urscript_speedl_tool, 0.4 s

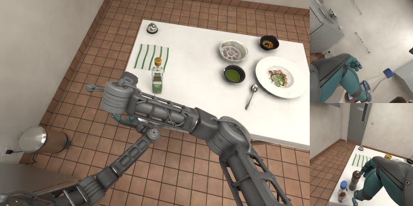R -134 523 272, -28 95 11, 37 0 93, 50, tips 14 14 124, 21 79 125, 4 79 125, -12 80 122. L -174 683 245, -34 -3 94, 94 1 34, 78, tips 15 0 124, 21 -93 125, 4 -93 125, -12 -94 122. Base. Head 11 69. Camera 777, 0 93 36, 100 0 0

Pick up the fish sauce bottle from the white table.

speedl(in_tool([0.007, 0.000, 0.024, 0.00, 0.00, 0.00]), a=5) # right
rq_move(121) # right
set_thumb([0.000, 0.000, 0.000]) # right
set_index([0.000, 0.000, 0.000]) # right
set_middle([0.000, 0.000, 0.000]) # right
set_ring([0.000, 0.000, 0.000]) # right
speedl(in_tool([-0.011, -0.002, 0.043, 0.09, 0.00, 0.00]), a=5) # left
rq_move(47) # left
set_thumb([0.000, 0.000, 0.000]) # left
set_index([0.000, 0.000, 0.000]) # left
set_middle([0.000, 0.000, 0.000]) # left
set_ring([0.000, 0.000, 0.000]) # left
set_base([0.000, 0.000, 0.000])
set_head([0.00, 0.00])
